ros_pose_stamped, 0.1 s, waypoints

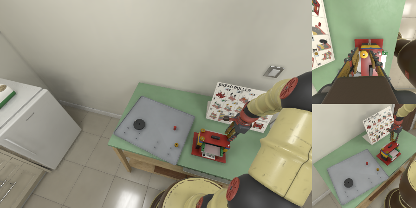R 408 -288 169, 1 0 -100, -96 30 -1, 36. Base. Camera 51 183 975, 62 -4 -79, -6 -100 0
pose: {position: {x: 0.4079, y: -0.2880, z: 0.1693}, orientation: {x: -0.594, y: 0.805, z: -0.004, w: 0.002}}
gripper: {position: 0.0359}
base: {forward: 0.0000, left: 0.0000, turn_left: 0.000}

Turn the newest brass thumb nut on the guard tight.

pose: {position: {x: 0.4079, y: -0.2880, z: 0.1691}, orientation: {x: -0.712, y: 0.702, z: 0.000, w: -0.001}}
base: {forward: -0.0001, left: 0.0001, turn_left: 0.000}
